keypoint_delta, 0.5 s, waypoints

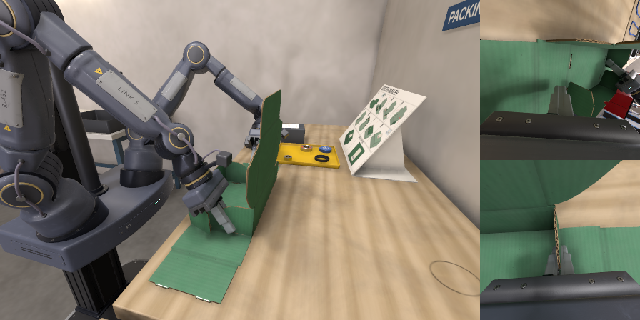R -30 336 421, 50 85 -15, -29 0 -96, 2. L 36 323 707, -24 69 -68, -22 -72 -66, 0. Base. Camera 359, -1 38 92, 100 2 0

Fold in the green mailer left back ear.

R501508499494503496497503504 L604506511498491493498492492 B500500500
